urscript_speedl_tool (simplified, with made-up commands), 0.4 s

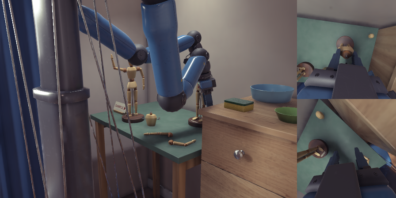R 268 311 1202, 22 97 9, -2 10 -99, 51. L 272 233 1411, 22 97 14, 55 0 -83, 39. Base. Camera 474, 0 23 97, 100 2 0

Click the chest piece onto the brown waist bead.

right: speedl(in_tool([-0.051, 0.022, 0.010, 0.00, 0.00, 0.00]), a=5)
right: rq_move(116)
left: speedl(in_tool([-0.004, -0.001, -0.025, 0.00, 0.00, 0.00]), a=5)
left: rq_move(148)
set_base([0.000, 0.000, 0.000])
